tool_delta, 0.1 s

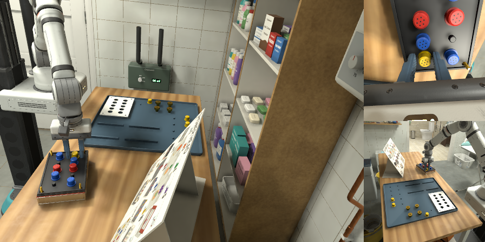R -293 559 694, 0 100 0, -97 0 -24, 29. Base. Camera 614, 5 50 86, 99 -10 0

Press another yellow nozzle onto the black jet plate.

R500500500
